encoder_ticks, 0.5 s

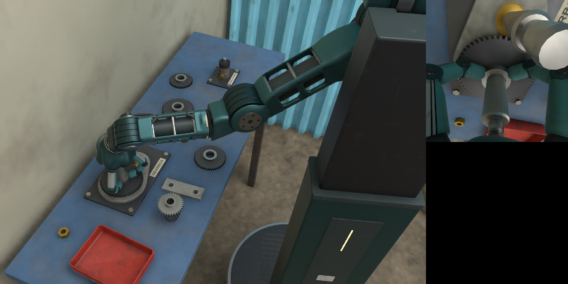R joints -108 51 40 -33 -67 -123, -47 583 27, 0 0 -100, -54 -84 0, 34, tips 0 -27 136, 22 13 136, -21 12 136. Torso joints 685. Base. Camera -676 301 897, 68 4 -74, 9 -100 3
824,2624,2505,1675,1291,650,34,0,-27,136,22,13,136,-21,12,136,685,0,0,2048

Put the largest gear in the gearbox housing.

825,2617,2558,1686,1254,624,42,0,-32,136,26,15,136,-26,15,135,684,0,0,2048
